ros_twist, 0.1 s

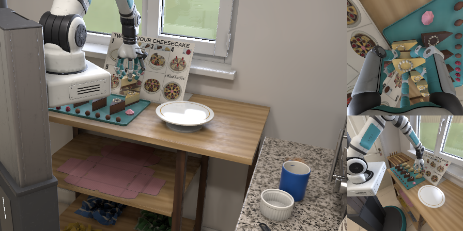R 502 323 133, 0 0 -100, -69 73 0, 47, tips 0 -31 146, 31 -10 146, 18 26 146, -18 25 146, -30 -10 146. Base. Camera -438 -1146 727, 58 71 -41, 79 -61 6

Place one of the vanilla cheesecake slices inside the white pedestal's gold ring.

twist: {linear: {x: 0.110, y: -0.242, z: 0.013}, angular: {x: 0.00, y: 0.01, z: -0.65}}
gripper: {position: 0.032}
thumb: {thumb_x: 0.000, thumb_y: 0.000, thumb_z: 0.000}
index: {index_x: 0.000, index_y: 0.000, index_z: 0.000}
middle: {middle_x: 0.000, middle_y: 0.000, middle_z: 0.000}
ring: {ring_x: 0.000, ring_y: 0.000, ring_z: 0.000}
little: {little_x: 0.000, little_y: 0.000, little_z: 0.000}
cmd_vel: {linear: {x: 0.000, y: 0.000}, angular: {z: 0.00}}
